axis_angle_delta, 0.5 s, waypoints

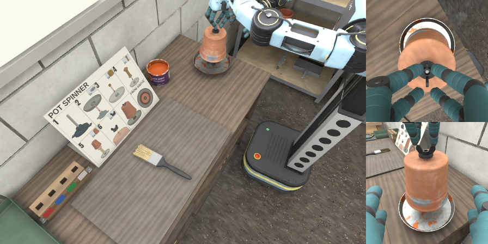R 509 -65 205, 54 75 -37, 81 -59 0, 112, tips 19 -66 132, 19 66 132, -19 66 131, -19 -66 131. L 583 43 256, 0 0 -100, -66 -75 0, 9, tips 19 13 131, 19 -12 131, -19 -12 131, -19 12 131. Base. Camera 271 952 935, 25 -47 -85, -88 -47 -1

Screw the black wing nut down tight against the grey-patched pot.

right position: 0.0 0.0 0.0; rotation: -0.90 0.41 -0.14 0.1; gripper: 11.1; thumb: 0.0 0.0 0.0; index: 0.0 0.0 0.0; middle: 0.0 -0.1 0.0; ring: 0.0 0.1 0.0
left position: 0.0 -0.1 0.5; rotation: -0.72 0.55 0.43 0.1; gripper: 1.6; thumb: 0.0 0.3 0.0; index: 0.0 -0.3 0.0; middle: 0.0 -0.4 0.0; ring: 0.0 0.3 0.0
base: 0.0 0.0 0.0
